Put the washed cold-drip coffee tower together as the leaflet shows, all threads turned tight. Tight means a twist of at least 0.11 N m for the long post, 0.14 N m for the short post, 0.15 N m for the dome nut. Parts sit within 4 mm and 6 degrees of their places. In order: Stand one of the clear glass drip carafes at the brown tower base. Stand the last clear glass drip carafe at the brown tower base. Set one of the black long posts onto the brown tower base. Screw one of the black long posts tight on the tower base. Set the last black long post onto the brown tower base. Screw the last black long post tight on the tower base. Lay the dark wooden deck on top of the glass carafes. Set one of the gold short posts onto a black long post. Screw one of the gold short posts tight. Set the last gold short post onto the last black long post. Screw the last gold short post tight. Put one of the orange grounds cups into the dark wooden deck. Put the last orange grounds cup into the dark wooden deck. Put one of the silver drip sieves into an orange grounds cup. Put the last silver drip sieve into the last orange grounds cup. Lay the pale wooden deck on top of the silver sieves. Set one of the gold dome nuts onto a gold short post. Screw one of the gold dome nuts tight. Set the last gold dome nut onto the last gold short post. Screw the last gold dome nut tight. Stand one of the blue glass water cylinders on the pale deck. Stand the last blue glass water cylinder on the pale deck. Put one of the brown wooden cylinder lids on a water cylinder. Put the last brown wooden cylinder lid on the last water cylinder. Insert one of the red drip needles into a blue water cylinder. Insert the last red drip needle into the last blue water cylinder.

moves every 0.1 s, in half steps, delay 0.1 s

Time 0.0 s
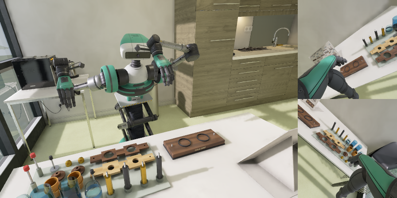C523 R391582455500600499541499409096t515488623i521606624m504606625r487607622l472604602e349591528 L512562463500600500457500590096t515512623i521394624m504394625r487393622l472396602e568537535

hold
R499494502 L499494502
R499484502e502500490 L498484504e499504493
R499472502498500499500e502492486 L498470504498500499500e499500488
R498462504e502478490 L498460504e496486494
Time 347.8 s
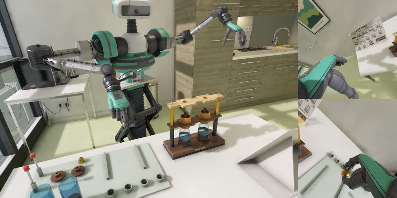C523 R473585399500600500548500412019t515530624i524565625m506565625r490543556l478542550e378523438 L629526526500600500438500578096t515512623i521394624m504394625r487393622l472396602e572516606

R600464517501482498500
R600462522499482497500
R599462524500482500500
R600462526500480500500
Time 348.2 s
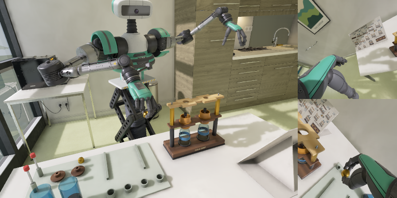C523 R495577403500600500559500419019t515530624i524565625m506565625r490543556l478542550e395538428 L629526525500600500438500578096t515512623i521394624m504394625r487393622l472396602e572516606

R599462530498480499500
R597462534498482499500
R596462535501482498500
R593462538501482498500e597494490
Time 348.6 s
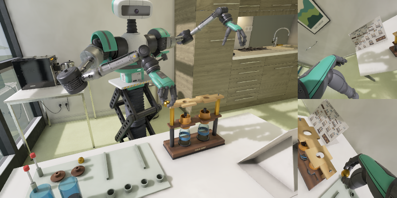C523 R517569409499600500570500429019t515530624i524565625m506565625r490543556l478542550e418545422 L629526526500600500438500578096t515512623i521394624m504394625r487393622l472396602e572516606

R592462540498482499500
R591460542498480499500
R592460544501480498500
R591462546501482498500
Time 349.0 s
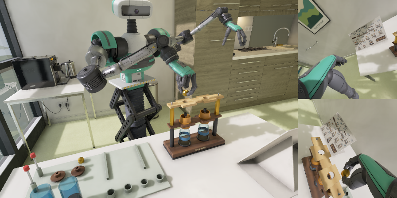C523 R538560418499600500580500440019t515530624i524565625m506565625r490543556l478542550e439543420 L629526526500600500438500578096t515512623i521394624m504394625r487393622l472396602e572516606

R591462546501482498500
R591462546499482497500
R589464545499482497500
R589472545501482498500e576464535
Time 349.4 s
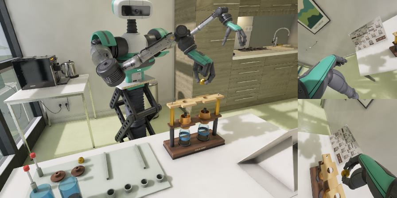C523 R558552428499600500588501452019t515530624i524565625m506565625r490543556l478542550e460538425 L629526526500600500438500578096t515512623i521394624m504394625r487393622l472396602e572516606

R586486544501484498500e570468539
R570512534499488497500
R550540525499494497500
R527552513
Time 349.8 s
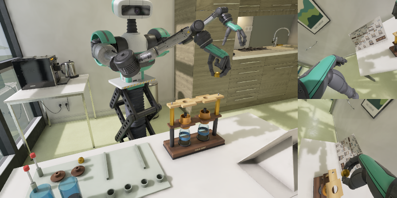C523 R576550437499600500593501463019t515530624i524565625m506565625r490543556l478542550e475532433 L629526526500600500438500578096t515512623i521394624m504394625r487393622l472396602e572516606

R512550503
R502538501
R500526500
R498514499
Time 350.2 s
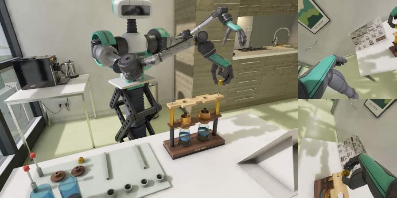C523 R580560439500600500593500463019t515530624i524565625m506565625r490543556l478542550e477537435 L629526525500600500438500578096t515512623i521394624m504394625r487393622l472396602e572516606

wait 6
R500498500
hold
hold
hold
R497502501
R497508503
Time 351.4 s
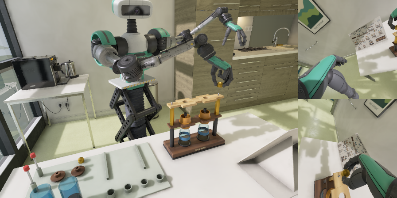C523 R580562439500600500593500463019t515530624i524565625m506565625r490543556l478542550e476538435 L629526526500600500438500578096t515512623i521394624m504394625r487393622l472396602e572516606

R497510501
R498510499
R500510500t500516495i498492497m500493497
R499510502
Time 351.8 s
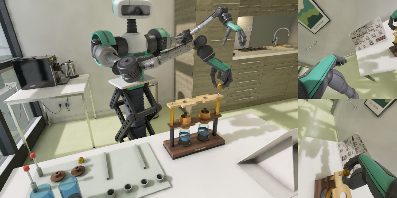C523 R580564439500600500593500463019t515530624i524565625m506565625r490543556l478542550e476539435 L629526526500600500438500578096t515512623i521394624m504394625r487393622l472396602e572516606

R499510502
R498510499t501514496i499493498
R498510499t501510497i499495499m500494498
R500510500
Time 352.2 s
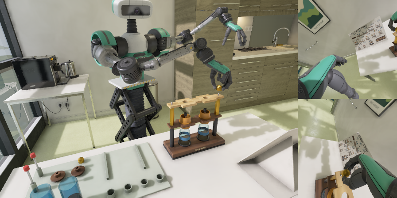C523 R580566439500600500593500463019t514530624i523564625m506565625r490543556l478542550e475540435 L629526526500600500438500578096t515512623i521394624m504394625r487393622l472396602e572516606

R500510500t501511497
R500510500m500495498
R500510500
R500510500
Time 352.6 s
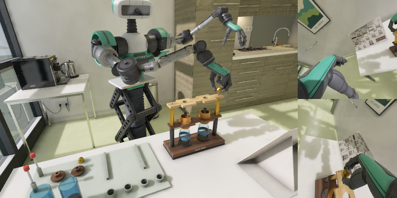C523 R580569439500600500593500463020t515530624i523565625m506565625r490543556l478542550e475541435 L629526526500600500438500578096t515512623i521394624m504394625r487393622l472396602e572516606

R498512499
R498512499
R500508500
R500504500
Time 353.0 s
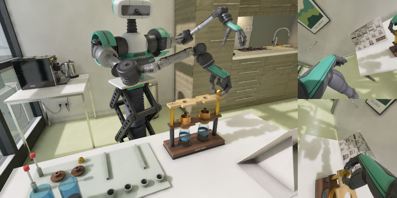C523 R580571439500600500593500463020t515530624i523565625m506566625r490543556l478542550e474543435 L629526526500600500438500578096t515512623i521394624m504394625r487393622l472396602e572516606

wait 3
Rt501507498i499496499m500496499
Rt500502500i500499500m500499500
Rt500499500i500501500m500501500
Rt500499500i500502500m500502500
Rt500498500i500502500m500502500
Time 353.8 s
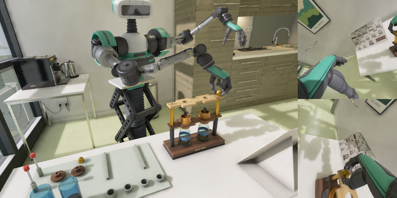C523 R580572439500600500593500463024t515528624i524567625m507567626r490543556l478542550e474543435 L629526526500600500438500578096t515512623i521394624m504394625r487393622l472396602e572516606

Rt500498500i500503500m500503500
Rt500493500i500506500m500506500r500499502l500499501
Rr500496504l501498505
Rr500499505l500499504
Rr500499503l501499506
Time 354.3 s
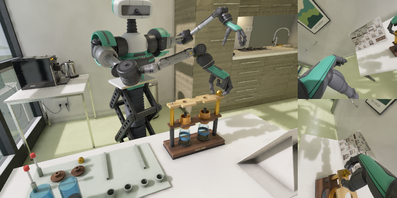C523 R580572439500600500593500463036t515522624i524573625m507573626r490541558l478540553e474543435 L629526526500600500438500578096t515512623i521394624m504394625r487393622l472396602e572516606

Rt500499500r500501504
Rr500500504l501499504
hold
Rr500500502
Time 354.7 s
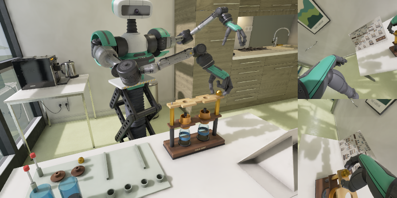C523 R580572439500600500593500463038t515521624i524573625m507574626r490541564l479539559e474543435 L629526526500600500438500578096t515512623i521394624m504394625r487393622l472396602e572516606

R500494500r500500502
R500482500r500499501
R502472501r500499501
R501468503
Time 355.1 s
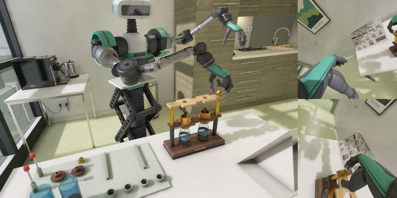C523 R580570439500600500593500463038t515521624i524573625m507574626r490541565l479539559e475542435 L629526526500600500438500578096t515512623i521394624m504394625r487393622l472396602e572516606

R501472503
R502484501e504482495
Re502490496
hold
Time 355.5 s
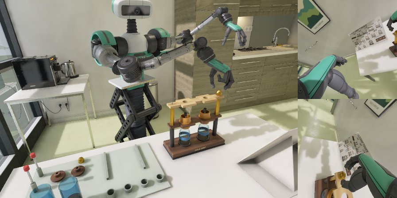C523 R580565439500600500593500463038t515521624i524573625m507574626r490540566l479539559e476539435 L629526526500600500438500578096t515512623i521394624m504394625r487393622l472396602e572516606

hold
Ri500501500
Rt500495501i499507502m499494497
Rt500484502i496518502m498481484
Rt500474500i493525500m499472465
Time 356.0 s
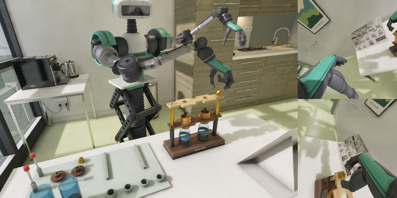C523 R580565439500600500593500463041t515518625i523578627m506570624r490540566l479539559e476539435 L629526526500600500438500578096t515512623i521394624m504394625r487393622l472396602e572516606

Rt500473497i494524496m501477459
Ri495515496m501491471
Rm501497486
Rt501497499m500499494
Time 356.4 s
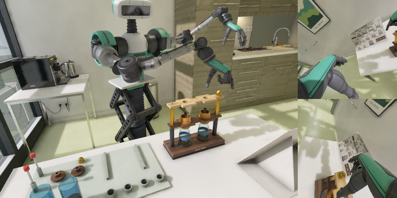C523 R580565439500600500593500463070t514490623i516605624m506544580r490540566l479539559e476539435 L629526526500600500438500578096t515512623i521394624m504394625r487393622l472396602e572516606

Rm500500495
hold
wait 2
Rt500504501i500494502
R498502499t500513502i500488502
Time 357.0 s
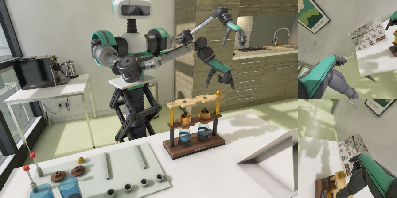C523 R580565439500600500593500463072t515488623i515606623m506544575r490540566l479539559e476539435 L629526526500600500438500578096t515512623i521394624m504394625r487393622l472396602e572516606

R498504499t500517501i500484501
R500504500t500514501i500488500
R500504500t500512500i500490500
Rt500512500i500488500
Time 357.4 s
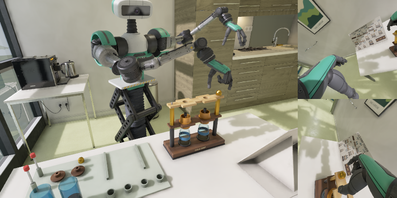C523 R580566439500600500593500463048t515504624i515590625m506544575r490540566l479539559e476539435 L629526526500600500438500578096t515512623i521394624m504394625r487393622l472396602e572516606

R500502500t500514500i500488500
R499504502t500511500i500489500
R499504502t500503500i500497500m500500499
R500504500t500498500i500498500m501500500
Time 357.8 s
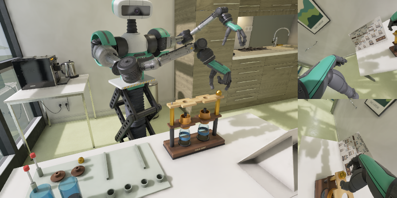C523 R580567439500600500593500463026t515519625i515576625m506544574r490540566l479539559e475540435 L629526526500600500438500578096t515512623i521394624m504394625r487393622l472396602e572516606

Rt500501500i500498500m501500500
R500504500t500505499i500493499m500500499
Rt500502500i500498500m499500500
R498504499t500504499i500496499
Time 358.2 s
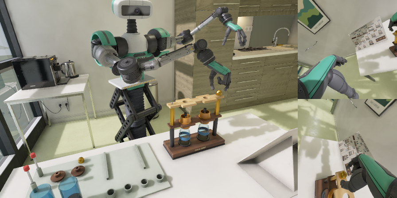C523 R580568439500600500593500463023t515520624i515572625m507544574r490540566l479539559e475540435 L629526526500600500438500578096t515512623i521394624m504394625r487393622l472396602e572516606

Rt499500500i500502500m500500501
R500504500
hold
R500504500t500499500
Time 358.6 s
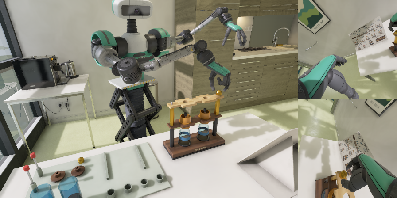C523 R580568439500600500593500463020t515522624i515572625m506544574r490540566l479539559e475540435 L629526526500600500438500578096t515512623i521394624m504394625r487393622l472396602e572516606

hold
R498504499
R498506499
R499510502
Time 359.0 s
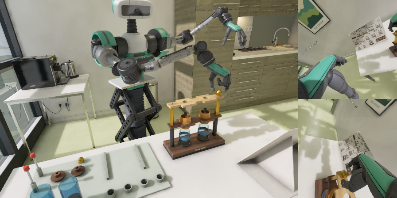C523 R580569439500600500593500463022t515521624i515572625m506544574r490540566l479539559e475541435 L629526526500600500438500578096t515512623i521394624m504394625r487393622l472396602e572516606

R499510502
R500508500
R500506500
R500504500
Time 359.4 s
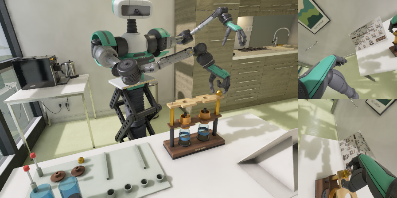C523 R580571439500600500593500463022t515521624i515572625m506544574r490540566l479539559e475542435 L629526526500600500438500578096t515512623i521394624m504394625r487393622l472396602e572516606

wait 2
Rt501502500i500499500
Rt501504500i500496500
Rt500504500
Rt500504500i500496500
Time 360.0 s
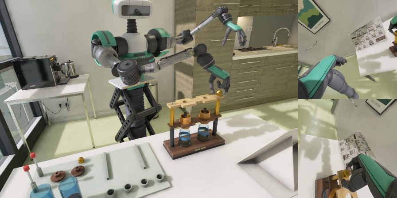C523 R580572439500600500593500463020t515523624i515571625m506544574r490540566l479539559e475542435 L629526526500600500438500578096t515512623i521394624m504394625r487393622l472396602e572516606

Rt500503500i500496500
Rt500503500
Rt500503500i500496500
Rt500499500i500501500
Rt500505499i500495499m500500499
Rt501512497i502488497m500500497r500500497l500500498
Rt501516495i502484495
Rm500500497r500500497l501500497
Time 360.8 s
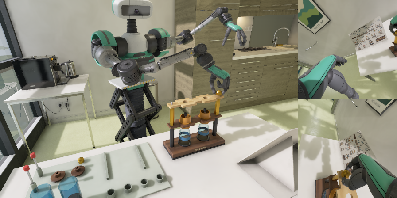C523 R580572439500600500593500463012t515528624i515565625m506544573r490540565l479539559e475542435 L629526526500600500438500578096t515512623i521394624m504394625r487393622l472396602e572516606

Rt501516496i502484495m500500497r500500497
Rm500500497r500500497l501501498
Rm500500497r500500497l500500498
Rm500500497r500500497l500500498
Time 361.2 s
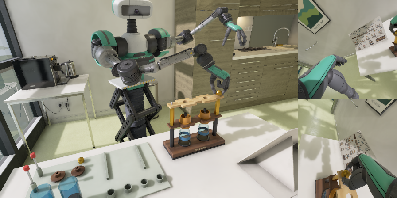C523 R580572439500600500593500463010t516529624i515565625m507544569r490540561l479540555e475542435 L629526526500600500438500578096t515512623i521394624m504394625r487393622l472396602e572516606

hold
Rm500500497r500501498l500501498
hold
Rm500500497r500501498l500501498
hold
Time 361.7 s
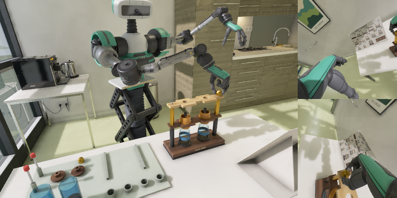C523 R580572439500600500593500463010t516529624i515565625m507544565r490541558l479540553e475542435 L629526526500600500438500578096t515512623i521394624m504394625r487393622l472396602e572516606

hold
Rm500501499r499501499l500501499
hold
hold
Rr500502500
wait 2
Rt501509497i502491497m500500501r500499501l500500501
Rt500496500i500504500m500500502r500498502l500499502
Rt498495500i501505500m500500503r500498502
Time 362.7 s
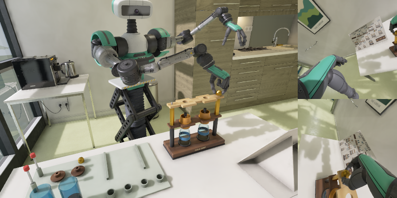C523 R580572439500600500593500463012t516528624i516565625m507545563r490543557l478542551e475542435 L629526526500600500438500578096t515512623i521394624m504394625r487393622l472396602e572516606

Rt493497500i506503500r500499502l501499502
Rt487502500i512498500m500500502r500500502
Rt485507500i514494500m500500502r500500502l501500502
Rt490508500i510492500
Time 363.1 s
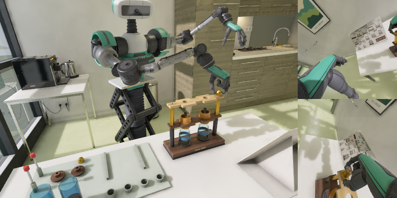C523 R580572439500600500593500463015t506526624i525567625m507545566r490541559l479540554e475542435 L629526526500600500438500578096t515512623i521394624m504394625r487393622l472396602e572516606

Rt500511500i502490499m500500502r500500501
Rt509515498i494485496r500500501
Rt514517497i491483494l500500501
Rt515512498i492487495
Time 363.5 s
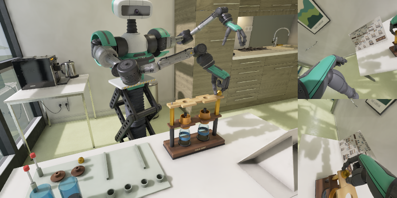C523 R580572439500600500593500463002t501534624i530558624m507545568r490541561l479541555e475542435 L629526526500600500438500578096t515512623i521394624m504394625r487393622l472396602e572516606

Rt515511498
Rt515512497m500500501
Rt515514496i493487494r500500501
Rt515516495
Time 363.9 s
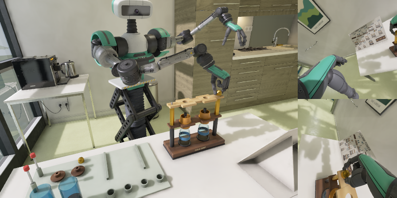C523 R580572439500600500593500463006t505532625i527560625m507545569r490541561l478541555e475542435 L629526526500600500438500578096t515512623i521394624m504394625r487393622l472396602e572516606

Rt514517494i493485493
Rt513518493
Rt512519493i496483494
Rt510520493
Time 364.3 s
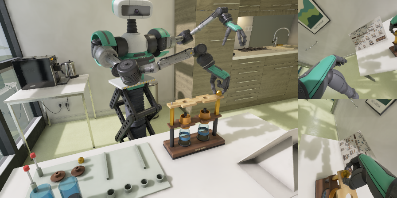C523 R580572439500600500593500463011t513529625i518564625m507545569r490541562l478541556e475542435 L629526526500600500438500578096t515512623i521394624m504394625r487393622l472396602e572516606

Rt503500500i497502500
Rt501497500i499504500
Rt499496500i499505500
Rt495497500i504503500
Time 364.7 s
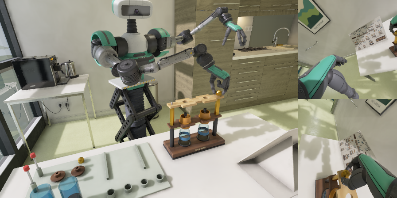C523 R580572439500600500593500463014t517527625i515567625m507545569r490541562l478541556e475542435 L629526526500600500438500578096t515512623i521394624m504394625r487393622l472396602e572516606

Rt488500500i510499500
Rt484505500i515495500
Rt486508499i514492499
Rt495510499i506491499
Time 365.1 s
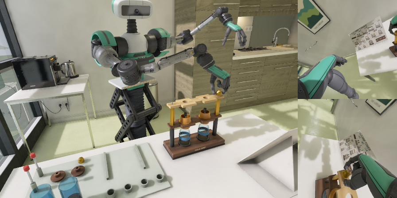C523 R580572439500600500593500463013t503527625i527566625m507545569r490541562l478541556e475542435 L629526526500600500438500578096t515512623i521394624m504394625r487393622l472396602e572516606

Rt505513499i496487497
Rt512516498i491483495
Rt515512499i492487496
Rt515512498
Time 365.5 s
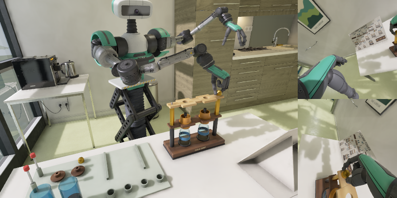C523 R580572439500600500593500463002t501534624i529558625m507545569r490541562l478541556e475542435 L629526526500600500438500578096t515512623i521394624m504394625r487393622l472396602e572516606

Rt515512497i493488494
Rt514514496
Rt514516495i494486493
Rt513517494i494485494
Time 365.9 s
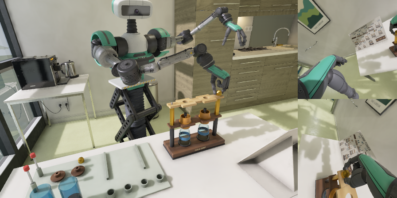C523 R580572439500600500593500463008t507530625i526561625m507545569r490541562l478541556e475542435 L629526526500600500438500578096t515512623i521394624m504394625r487393622l472396602e572516606

Rt512518493i494485494
Rt511519493i495484494
R498500499t508520493
Rt501500499i497501500
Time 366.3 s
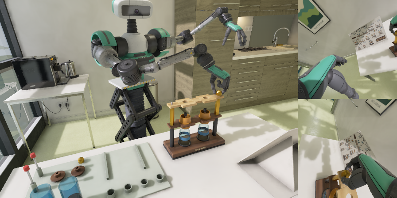C523 R581572439500600500593500463010t518529625i518564625m507545569r490541562l478541556e475542435 L629526526500600500438500578096t515512623i521394624m504394625r487393622l472396602e572516606

Rt499497499i498504500
Rt498495500i498505500
Rt496496500i501503500
Rt490499500i507501500
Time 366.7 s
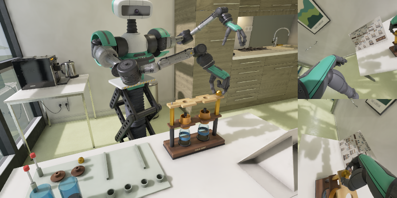C523 R580572439500600500593500463016t518525624i515568625m507545569r490541562l478541556e475542435 L629526526500600500438500578096t515512623i521394624m504394625r487393622l472396602e572516606

Rt485504500i514497500
Rt484507500i515493500
Rt491509500i509492499
Rt501512499i499489498
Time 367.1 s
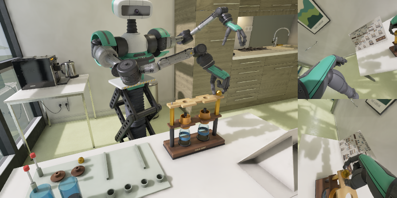C523 R580572439500600500593500463011t501529624i530564625m507545569r490541562l478541556e475542435 L629526526500600500438500578096t515512623i521394624m504394625r487393622l472396602e572516606

Rt510516498i492485495
Rt513517497i491483494
Rt515511499i493487496
Rt516511498i494488496
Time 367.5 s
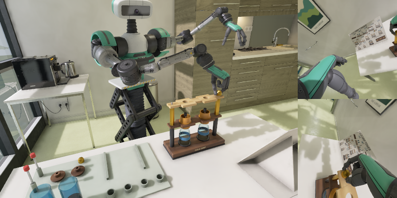C523 R580572439500600500593500463002t501534624i528559625m507545569r490541562l478541556e475542435 L629526526500600500438500578096t515512623i521394624m504394625r487393622l472396602e572516606

Rt515512497i494487495
Rt514515495i494486493
Rt513516494i493485493
Rt513518493
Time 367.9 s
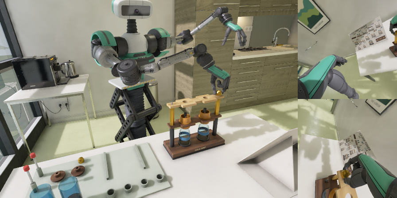C523 R580572439500600500593500463008t508530625i524562625m507545569r490541562l478541556e475542435 L629526525500600500438500578096t515512623i521394624m504394625r487393622l472396602e572516606

Ri496484494
Rt510520493
Ri500483494
Rt502499500i497502500
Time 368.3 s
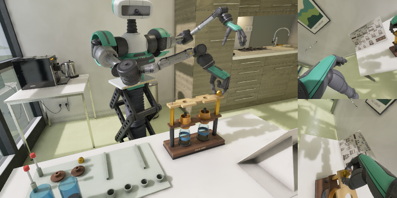C523 R580572439500600500593500463010t516529625i518564625m507545569r490541562l478541556e475542435 L629526525500600500438500578096t515512623i521394624m504394625r487393622l472396602e572516606

R500498504499500502500t501496500i497505500
Rt499496500i498505500
Rt494497500i505503500
R499500497t487501500i512499500
